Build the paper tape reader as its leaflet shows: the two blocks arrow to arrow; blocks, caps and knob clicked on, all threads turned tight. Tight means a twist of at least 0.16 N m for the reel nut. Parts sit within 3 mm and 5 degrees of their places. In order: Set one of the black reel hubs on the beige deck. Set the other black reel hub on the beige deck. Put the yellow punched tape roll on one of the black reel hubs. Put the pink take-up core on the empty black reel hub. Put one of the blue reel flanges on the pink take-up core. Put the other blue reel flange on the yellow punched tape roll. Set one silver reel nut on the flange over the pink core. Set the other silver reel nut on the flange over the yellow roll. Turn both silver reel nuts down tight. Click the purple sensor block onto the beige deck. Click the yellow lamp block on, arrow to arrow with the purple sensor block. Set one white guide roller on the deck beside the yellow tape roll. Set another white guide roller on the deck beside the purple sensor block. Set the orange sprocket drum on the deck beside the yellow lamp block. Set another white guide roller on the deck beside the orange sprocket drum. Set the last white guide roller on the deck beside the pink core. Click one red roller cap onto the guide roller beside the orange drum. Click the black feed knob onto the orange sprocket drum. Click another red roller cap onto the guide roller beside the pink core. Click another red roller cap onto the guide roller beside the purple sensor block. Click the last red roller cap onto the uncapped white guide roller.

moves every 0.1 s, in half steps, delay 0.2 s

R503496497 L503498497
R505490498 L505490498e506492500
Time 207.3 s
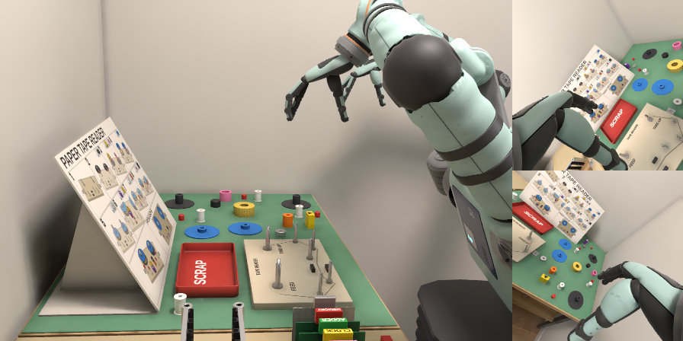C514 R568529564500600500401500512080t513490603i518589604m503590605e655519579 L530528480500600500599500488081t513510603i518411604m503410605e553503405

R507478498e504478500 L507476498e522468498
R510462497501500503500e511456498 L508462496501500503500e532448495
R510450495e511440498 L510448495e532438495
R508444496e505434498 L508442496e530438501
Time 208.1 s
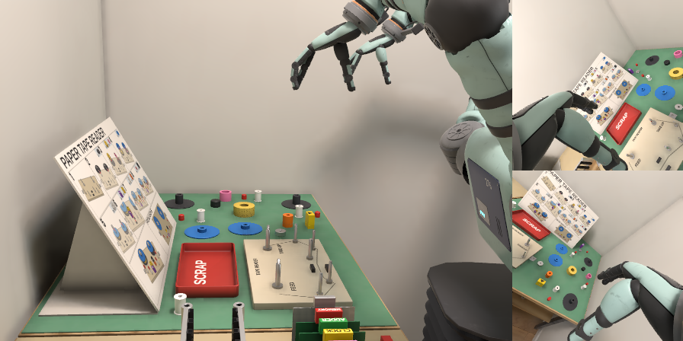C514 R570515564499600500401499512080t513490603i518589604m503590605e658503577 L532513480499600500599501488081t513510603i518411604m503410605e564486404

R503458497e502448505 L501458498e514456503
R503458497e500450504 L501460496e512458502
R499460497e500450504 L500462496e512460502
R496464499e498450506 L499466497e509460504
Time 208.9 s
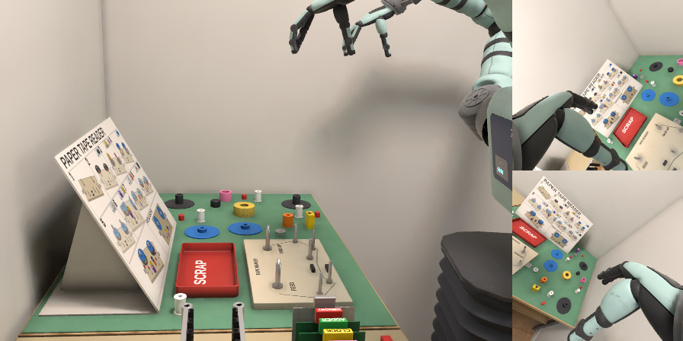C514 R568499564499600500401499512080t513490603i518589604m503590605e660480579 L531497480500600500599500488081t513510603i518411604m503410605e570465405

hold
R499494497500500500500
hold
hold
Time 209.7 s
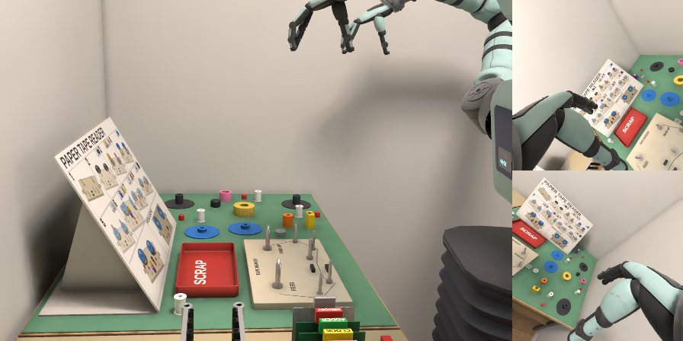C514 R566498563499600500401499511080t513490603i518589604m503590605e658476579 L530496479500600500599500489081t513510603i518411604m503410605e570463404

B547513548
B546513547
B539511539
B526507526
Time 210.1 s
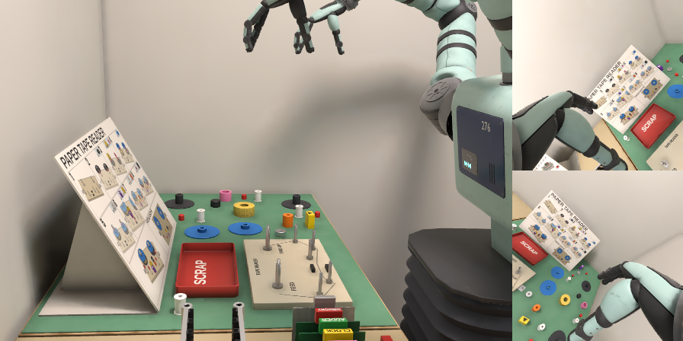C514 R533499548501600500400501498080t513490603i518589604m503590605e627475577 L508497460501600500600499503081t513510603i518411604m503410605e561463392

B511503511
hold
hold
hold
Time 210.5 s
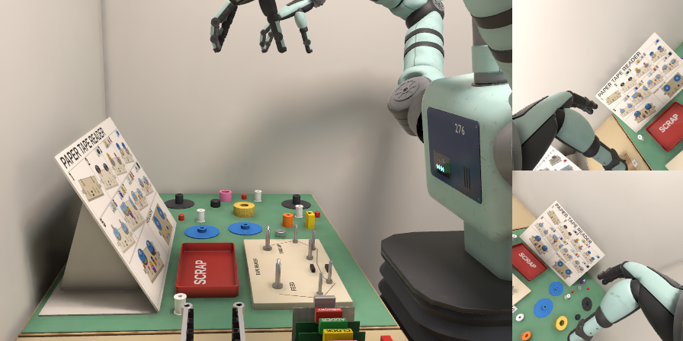C514 R519498538500600500400500491080t513490603i518589604m503590605e607476573 L500497449500600500600500509081t513510603i518411604m503410605e556462383

hold
hold
hold
hold
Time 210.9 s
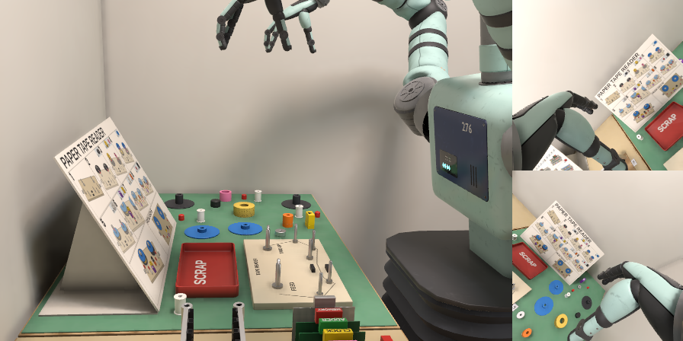C514 R520498539500600500400500491080t513490603i518589604m503590605e606476573 L500497450500600500600500509081t513510603i518411604m503410605e555463384

hold
hold
R490512505t500502501i500498501m500497500e481512516 L504514484t500498501i500502501m500503500
R474532512t500508501i500492501m500492500e464530533 L504532465t500492501i500508501m500508500
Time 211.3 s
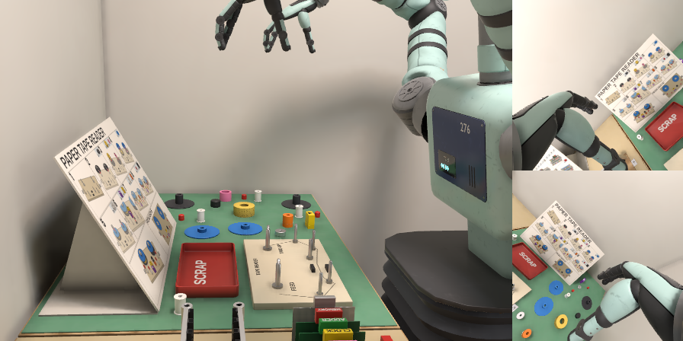C514 R520498539500600500400500491080t513490603i518589604m503590605e606476573 L501496450500600500600500509081t513510603i518411604m503410605e555462384

R461550519t500511501i500489501m500488500e450546543 L506550449t500489501i500511501m500512500
R452564527t500512500i500488500m500488500e452544537 L511564436t500488500i500512500m500512500
R448570530t500512500i500489500m500488500 L515570431t500488500i500511500m500512500
R448572530t500512500i500489500m500488500 L518570430t500488500i500511500m500512500
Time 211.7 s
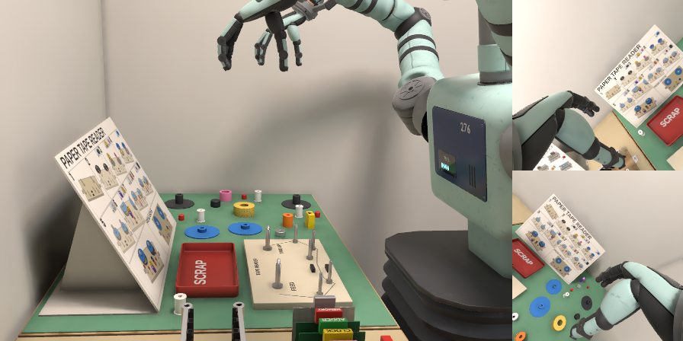C514 R513507543500600500400500491069t513498605i518580606m503581605e600482579 L501506441500600500600500509069t513502605i518420606m503419605e556465376

R448572532t500513500i500488500m500488500 L516570429t500488500i500512500m500512500
R446572531t500512500i500489500m500488500 L513570430t500493500i500503500m500501500
R445574533t501512499i500494499m500497499 L513572430t501479496i500512498m500506498
R444574535t500499500i500498500m500499500 L513572430t500498500i500503500m500503500
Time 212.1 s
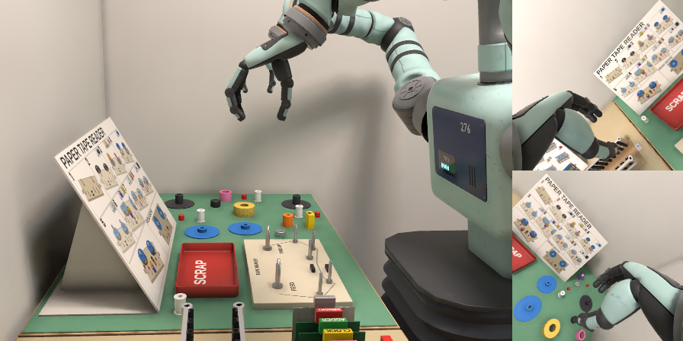C514 R501524550500600500400500491042t513512605i518566605m503567605e591488584 L504522426500600500600500509042t513488605i518434605m504433605e558473361

R447572533t500501500i500498500m500498500 L515570431t500491499i500509499m500506500
R448572532t501514497i500489498m500493499 L515572431t499507502i500498501m500501501
R447572533t500501500i500498500m500498500 L515572431
R445572533t500509498i500494499m500497499 L513570430
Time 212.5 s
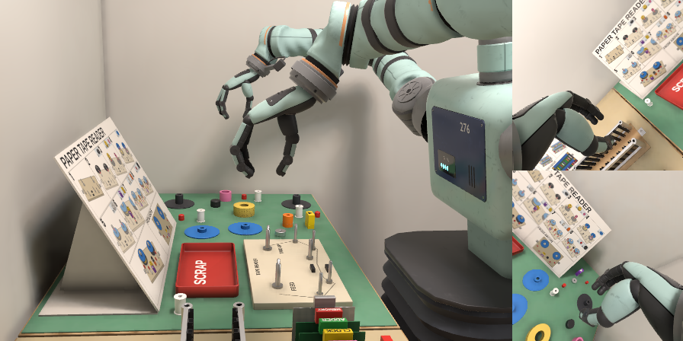C514 R488541558501600500400501491033t513517604i518561605m503563605e581497587 L507539411500600500600500509028t513479604i518440605m504437605e563484347

R445574533t499493501i500505501m500501501 L513570430i500498500
R444574535 L515568433
R446574535 L512554447
R446574535 L508536462
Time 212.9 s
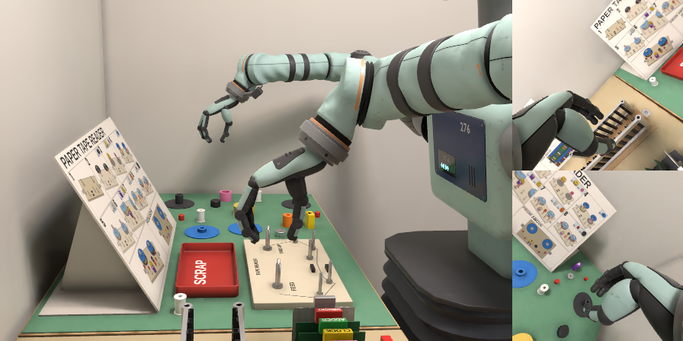C514 R475558565501600500400501491023t513523604i518557605m503560605e570510589 L509556396500600500600500509035t512484605i518437606m504437605e572494337

R444572535501500503500 L505518481
R444572535 L504504495
R446572535
R449570534
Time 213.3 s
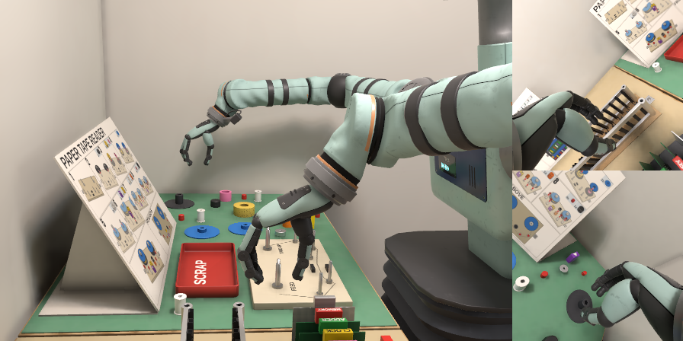C514 R463575573500600499400500490029t512518604i518560605m503560606e560524587 L510563389500600500600500509035t512485605i518437605m504437605e578499333

R459554525
R472536517
R488514510
hold
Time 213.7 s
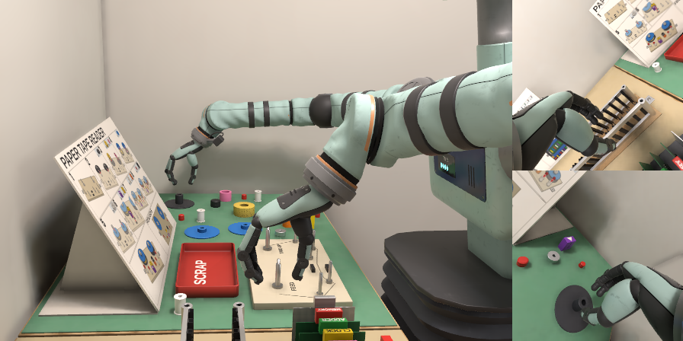C514 R452590579501600499400500490030t512518604i518560605m503560606e549537580 L510563389500600500600500509035t512485605i518437605m504437605e578499333

R502496501
hold
hold
hold
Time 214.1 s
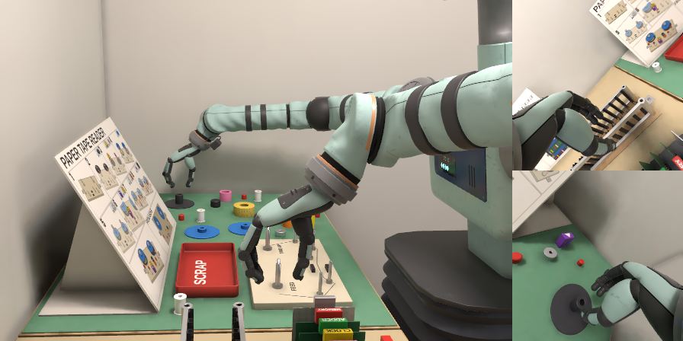C514 R451591580500600500400500491030t512518604i518560605m503560606e547539578 L510563389500600500600500509035t512485605i518437605m504437605e578499333

hold
R504494500 L503496499
R505492498 L503494499
hold
R503494499
L503498499
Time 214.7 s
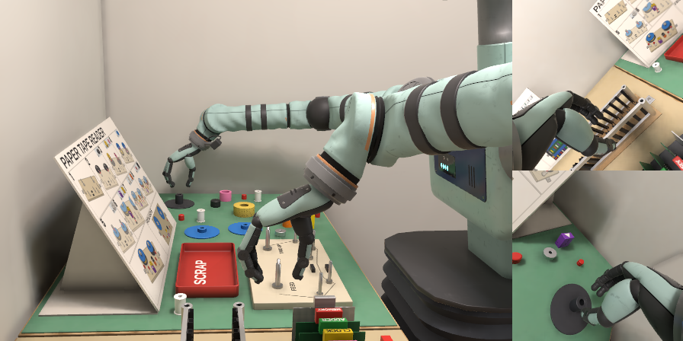C514 R451591580500600500400500491030t512518604i518560605m503560606e547539578 L510563389500600500600500509035t512485605i518437605m504437605e578499333

R503496499
R503504499
R501522498
R501536498
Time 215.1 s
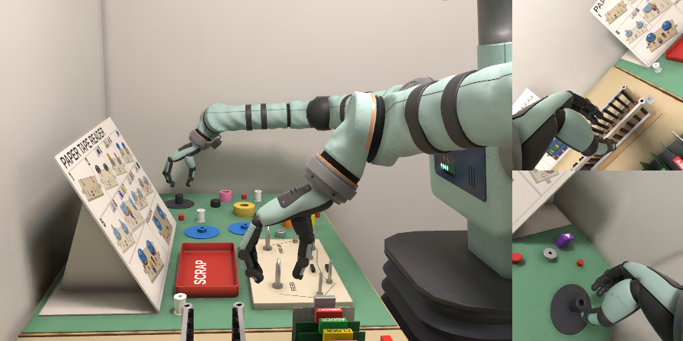C514 R451590580500600500400500491030t512518604i518560605m503560606e547539578 L510563389500600500600500509035t512485605i518437605m504437605e578499333

R501536498
R501528498t500504500i500496500m500495500
R503512499t500505500i500495500m500494500
R503502499
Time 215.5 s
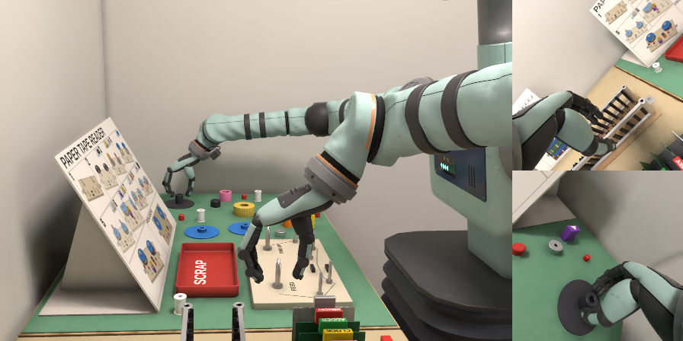C514 R451598580500600500400500491029t512518604i518560605m503560606e546543576 L510563389500600500600500509035t512485605i518437605m504437605e578499333

Rt500504500i500495500m500494500
Rt500504500i500495500m500494500
Ri500495500m500494500
R503490499t500501500i500499500m500499499
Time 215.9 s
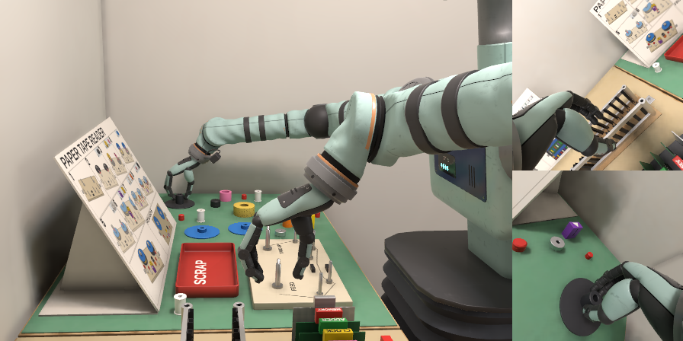C514 R451600580500600500400500491018t513523604i518555605m503553606e546544575 L510562389500600500600500509035t512485605i518437605m504437605e578499333

R503476499t501506499i500497499m500499499
R507462492500498500500t501510497i500495498m500498498
R516452474t501512497i500494498
R527452452500496500500t501512497i499492498m500495498
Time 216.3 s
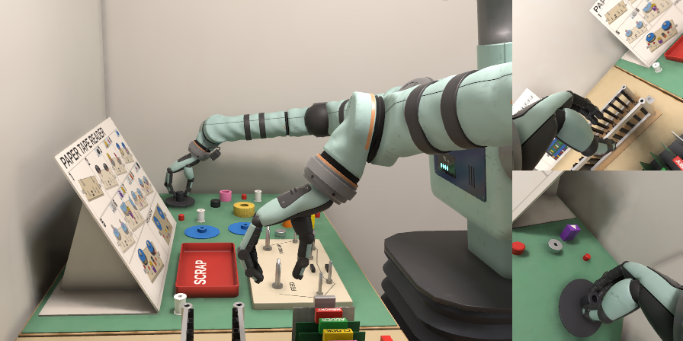C514 R451597580500600500400500491017t513523605i518553606m503552606e546543576 L510563389500600500600500509035t512485605i518437605m504437605e578499333

R539460429500494500500
R549470414500494500500
R552478406498494499500
R551484404498494499500
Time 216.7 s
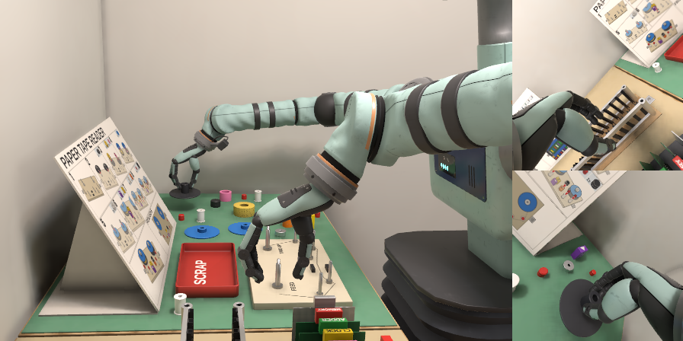C514 R457588567499600501401500487015t513524604i518553606m503551605e552537581 L510562389500600500600500509035t512485605i518437605m504437605e578499333

R551488404499494497500
R552490406499494497500
R552488406498494499500
R550488406498494499500
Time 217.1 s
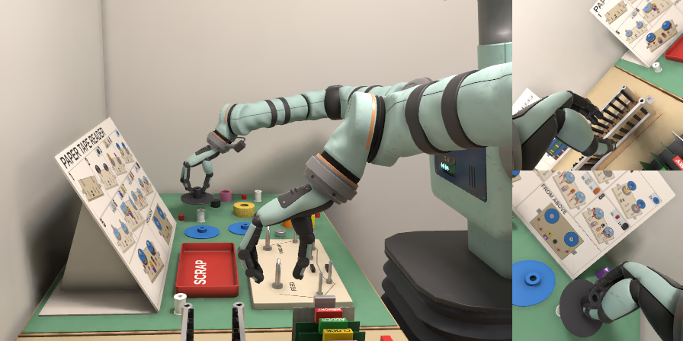C514 R468586547500600501401500483015t513524604i517553606m503551605e556532585 L510563389500600500600500509035t512485605i518437605m504437605e578499333

R550488406500494500500
R550488406500494500500
R553488405498494499500
R550488406498494499500
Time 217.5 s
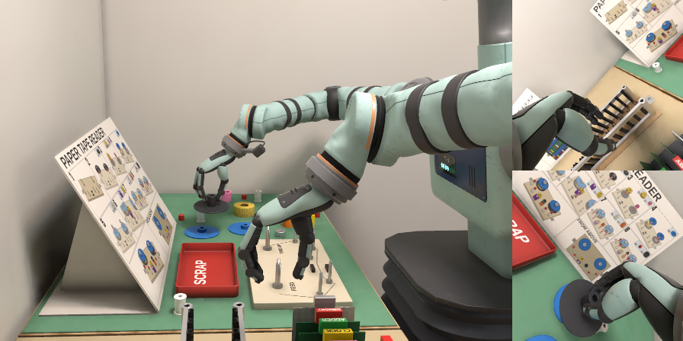C514 R479584526500600501402500479015t513524604i517553606m503551605e554533584 L510563389500600500600500509035t512485605i518437605m504437605e578499333

R550490408500494500500t499511497m501496499
R550488408500494500500e453518461
R552488406499494497500
R552490406499494497500
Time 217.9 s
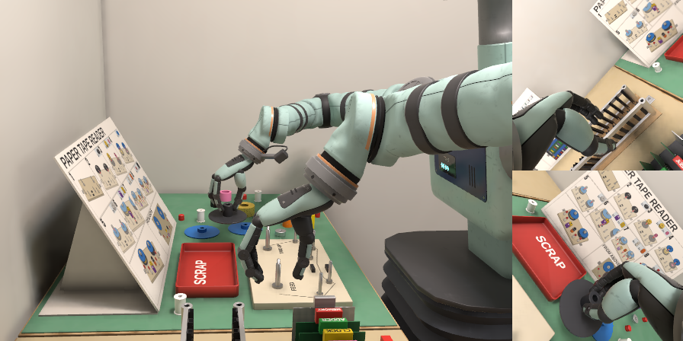C514 R489582505499600501403499475015t513524604i517553606m503551605e547537578 L510563389500600500600500509035t512485605i518437605m504437605e578499333

R550488408500494500500
R552488408500494500500
R552490408498494499500
R550492408500494500500
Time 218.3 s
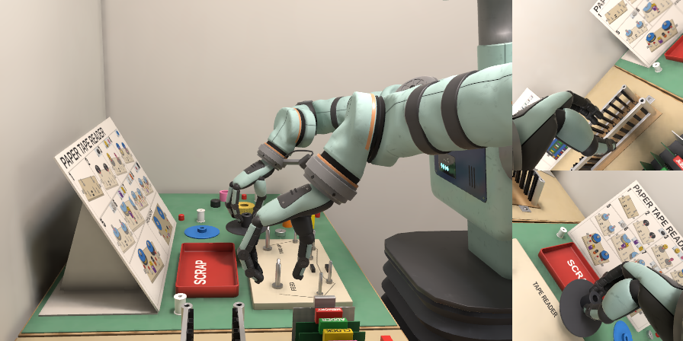C514 R500580484500600501404500471015t512524604i517553606m504551606e535541566 L510563389500600500600500509035t512485605i518437605m504437605e578499333

R550494408500492500500
R546498417
R536504439498496499500
R525506462
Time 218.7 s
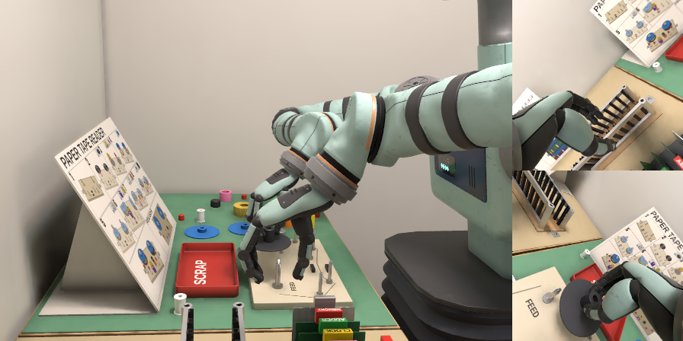C514 R510579463500600501406500466015t512524604i517553606m504552606e524543547 L510563388500600500600500509035t512485605i518437605m504437605e578499333

R512502485t501509498i500493498
R504498500t501507498i500494498m500497499
hold
Ri500495498
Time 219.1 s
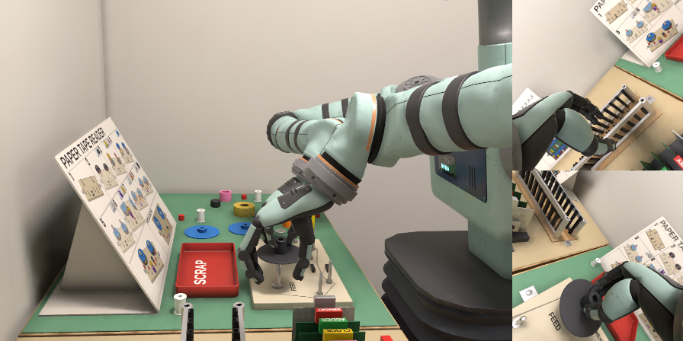C514 R514580455500600500406500465015t512524604i518553606m504551606e520545536 L510563388500600500600500509035t512485605i518437605m504437605e578499333

Rt501509498
hold
R501498503
hold
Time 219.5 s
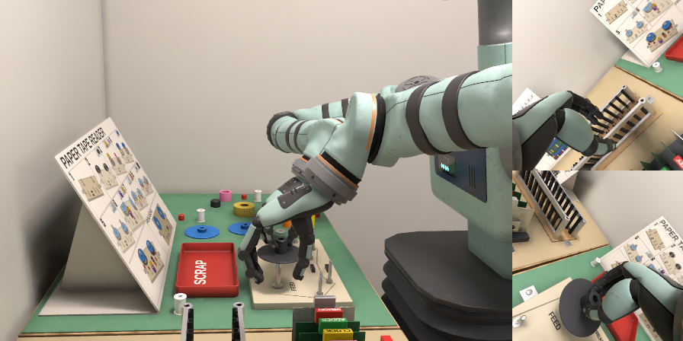C514 R514580455500600500406500465015t512524604i518552605m504551606e520545537 L510563388500600500600500509035t512485605i518437605m504437605e578499333

R501498503
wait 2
R502504501502500501500
R500510500503500503500
R500510500
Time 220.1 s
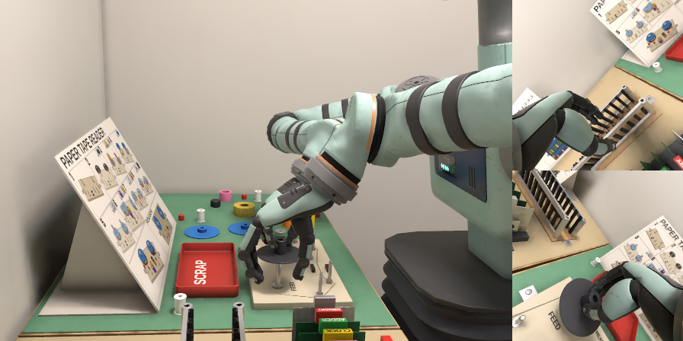C514 R514581456500600500406500465015t513524604i518553605m504551606e520545537 L510563388500600500600500509035t512485605i518437605m504437605e578499333

R501508503
hold
hold
hold
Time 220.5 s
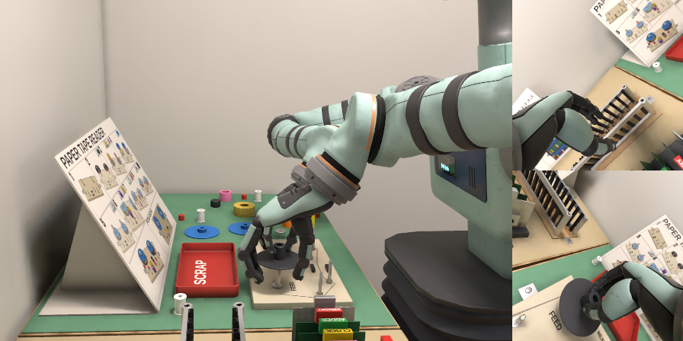C514 R514583456499600501406499465015t513524604i518553605m504551606e521547536 L510563388500600500600500509035t512485605i518437605m504437605e578499333

R502512501
R502528501
R504538501
R504542501t500506499i499496499
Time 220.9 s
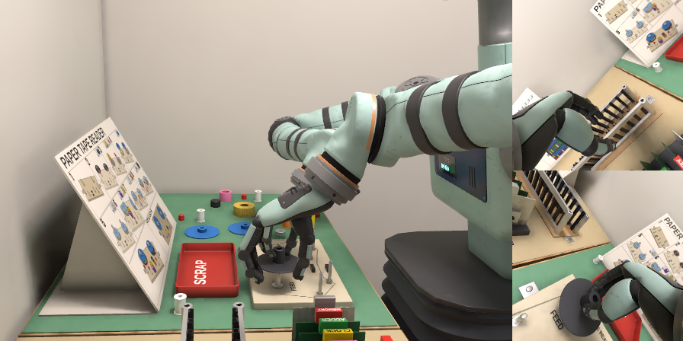C514 R514586455499600501406499465015t513524604i518553605m504551606e521548536 L510563388500600500600500509035t512485605i518437605m504437605e578499333

R502534501t500502500i500499500m500499500
R501522503t500499500i500501500m500501500
R503510503t500499500i500501500
Rt500498500i500502500m500502500
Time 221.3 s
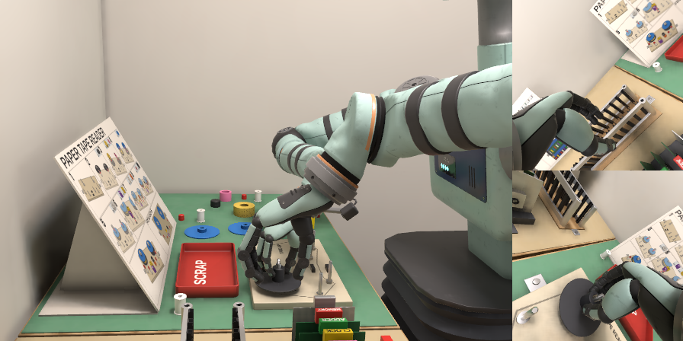C514 R514594455499600501406499465017t513523605i518553605m503552606e524554537 L510563388500600500600500509035t512485605i518437605m504437605e578499333

Rt500498500i500502500m500503500
Rt500497500i500503500m500504500
Rt500499500
Rm500504500
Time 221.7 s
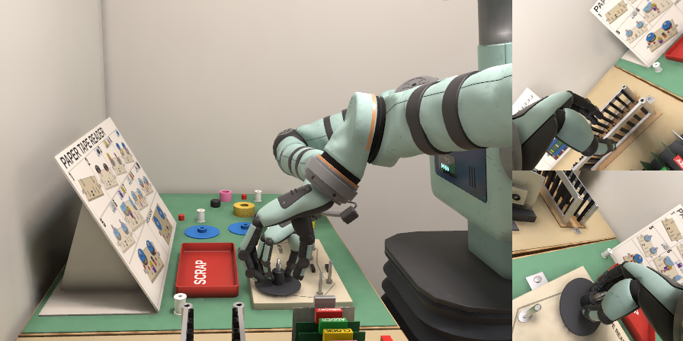C514 R514596456499600501406499465021t513521605i518556606m503554606e524555537 L510563388500600500600500509035t512485605i518437605m504437605e578499333

R502496501t500501500i500499500m500501499
R502480501t500498500i500503500m500504499
R501458503
R492446522500502500500
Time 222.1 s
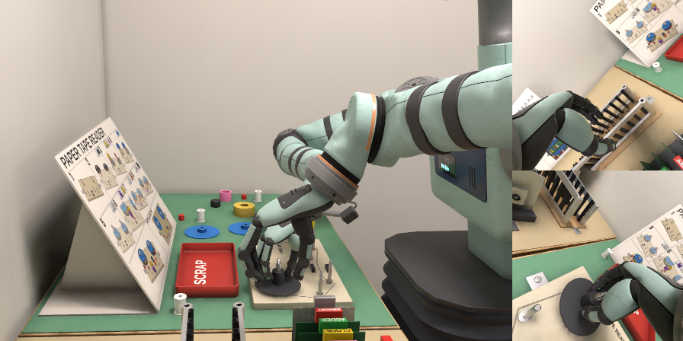C514 R514595456499600501406499465024t512521605i518557606m503558606e524555537 L510563388500600500600500509035t512485605i518437605m504437605e578499333

R482444549500506500500m500501500
R473460573500516500500
R464478591500526500500
R461490599500528500500
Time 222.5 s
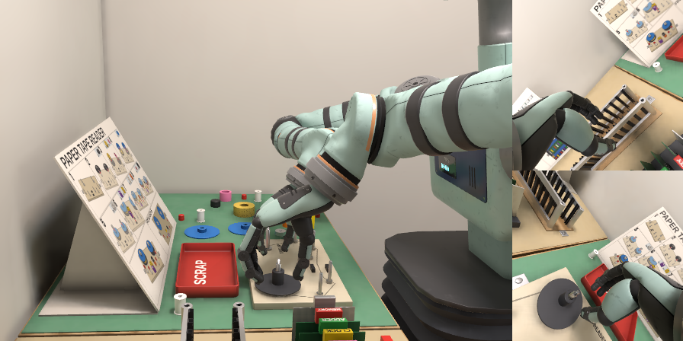C514 R511584463499600501405499468029t512519605i518560606m503561605e523548542 L510563388500600500600500509035t512485605i518437605m504437605e578499333

R460496600500524500500
R461498599500522500500
R461498599500522500500
R466498601500522500500
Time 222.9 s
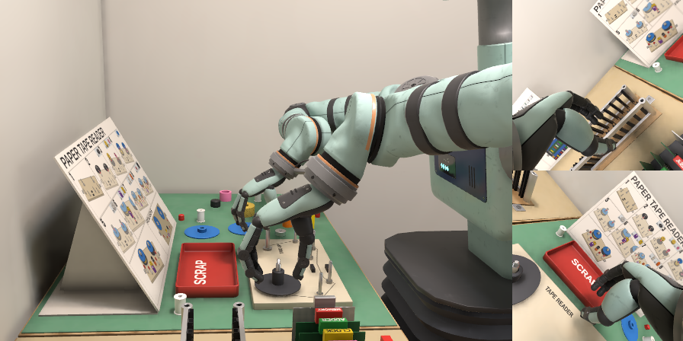C514 R502583484499600501401499487029t512519605i518561606m503561605e530542560 L510563388500600500600500509035t512485605i518437605m504437605e578499333

R476498604502522501500
R486500606502524501500
R497502606500524500500
R509504606500524500500
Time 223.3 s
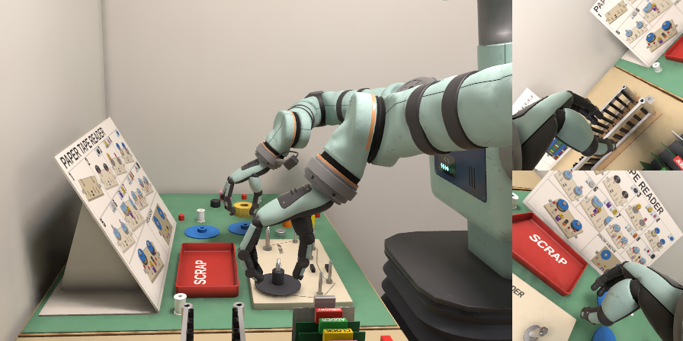C514 R496583507500600501400500505029t512519605i518561606m503561605e543536575 L510563389500600500600500509035t512485605i518437605m504437605e578499333

R521504604502524501500
R531504599502524501500
R541506596500522500500
R550508594500522500500
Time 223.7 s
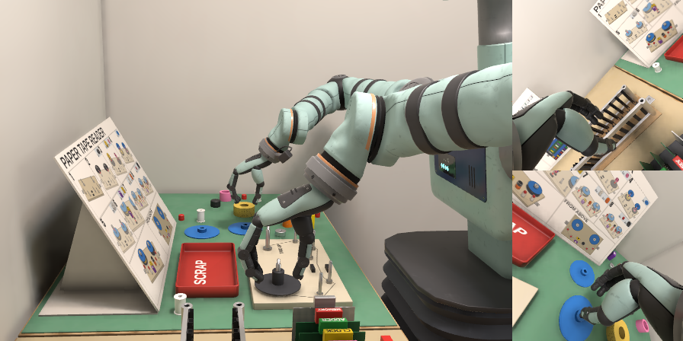C514 R499584531500600501403499523029t512519605i518561606m503561605e559526586 L510563389500600500600500509035t512485605i518437605m504437605e578499333

R557508592500522500500
R558508590501522498500
R558508590501522498500
R558508590500522500500
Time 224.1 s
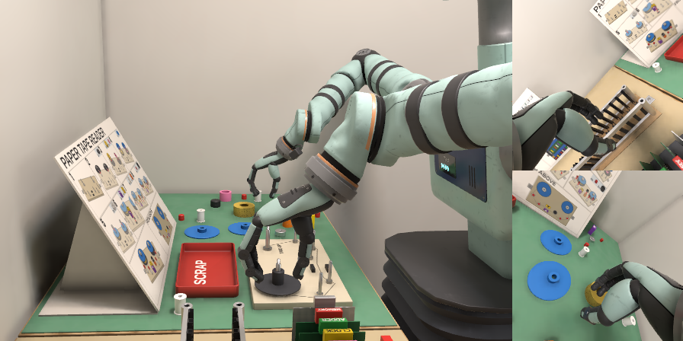C514 R510587552499600500408499539029t512519605i518561606m503561605e575509590 L510562389500600500600500509035t512485605i518437605m504437605e578499333

R556506589500520500500
R556506589501520498500
R558508590501522498500
R551506575500518500500
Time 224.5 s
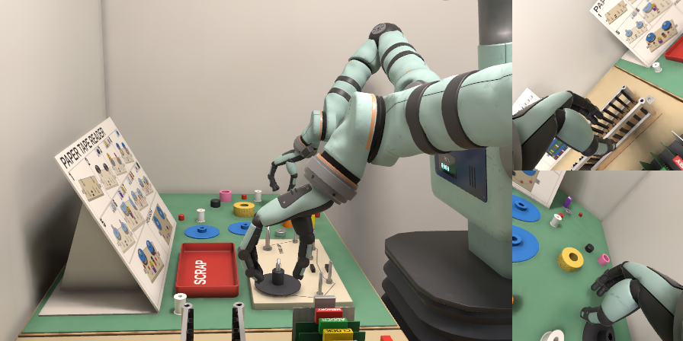C514 R522589572500600500415500553029t512519605i518561606m503561605e585492585 L510563389500600500600500509035t512485605i518437605m504437605e578499333

R537504555502514501500
R522502532503508499500
R508498512
hold
